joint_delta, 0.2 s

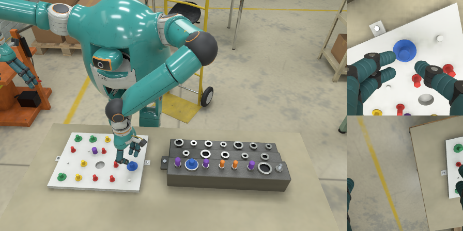R joints 95 93 -61 127 113 -95 -32, 340 -285 276, 0 0 -100, 0 100 0, 126, tips 0 -75 146, 12 74 147, -12 74 147. L joints 112 56 -113 107 -78 59 50, 437 169 80, -4 2 -100, 96 -26 -4, 23, tips 0 21 145, 12 -20 147, -12 -19 147. Torso joints 470. Base. Camera 960 456 830, -71 -17 -69, -23 97 0

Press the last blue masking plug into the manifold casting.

R499500500499500501499500i500500500m500500500 L499502500501499498499499t500500500i500500500m500500500
